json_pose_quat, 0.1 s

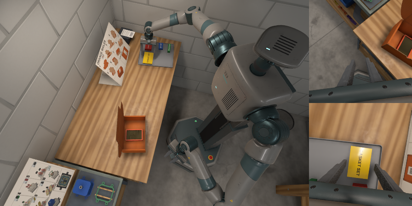R 321 -726 60, 6 14 -99, 92 -40 0, 96. L 435 173 157, 33 4 -94, 43 -89 11, 36. Base. Camera 614 304 1329, -15 -40 -90, -96 28 4
{"right": {"position": [0.321, -0.726, 0.060], "rotation": [0.041, -0.834, -0.546, -0.064], "gripper": 0.096}, "left": {"position": [0.435, 0.173, 0.157], "rotation": [0.017, 0.959, 0.229, 0.166], "gripper": 0.036}, "base": [0.000, 0.000, 0.000]}

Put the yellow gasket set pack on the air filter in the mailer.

{"right": {"position": [0.318, -0.730, 0.059], "rotation": [0.039, -0.832, -0.550, -0.060]}, "left": {"rotation": [0.018, 0.959, 0.229, 0.166]}}
